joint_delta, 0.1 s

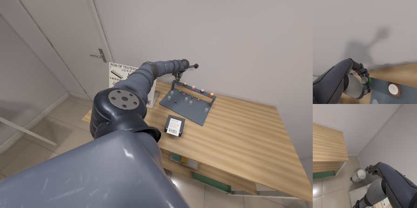R joints -52 82 100 121 95 -99 23, 352 -437 525, 0 0 -100, 100 0 0, 96, tips 15 -12 123, 21 106 124, 4 106 125, -13 107 122, -28 104 102. L joints 62 54 -72 43 -134 58 -108, 598 654 144, 0 0 -100, -36 -93 0, 20, tips 15 -29 124, 24 -63 125, 6 -65 125, -10 -40 61, -20 -39 55. Torso joints 859. Base. Head 63 51. Camera 86 68 725, 29 56 -77, 89 -46 0

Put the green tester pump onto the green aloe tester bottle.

L533538504564502558499485t503477492i498513496m500510496r500500497l500500498 B500500500 E499500
